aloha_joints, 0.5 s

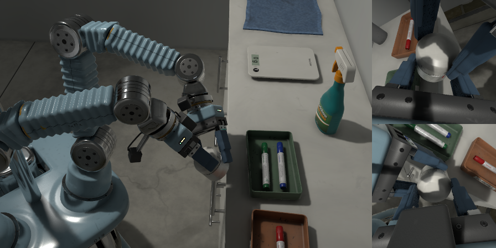R joints -68 44 -19 51 1 64 -33, 437 297 115, 37 49 -79, 93 -18 33, 60. L joints 41 -23 13 114 44 51 58, 445 326 83, 77 -34 -54, -63 -50 -60, 61. Torso joints 256. Camera 858 -101 796, -54 45 -71, 64 77 -1
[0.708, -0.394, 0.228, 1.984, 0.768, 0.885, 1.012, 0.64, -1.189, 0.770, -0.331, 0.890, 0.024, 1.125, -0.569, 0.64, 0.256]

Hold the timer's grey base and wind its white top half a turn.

[0.706, -0.397, 0.225, 1.986, 0.773, 0.884, 1.004, 0.51, -1.276, 0.800, -0.542, 0.887, 0.201, 1.136, 0.321, 0.51, 0.255]
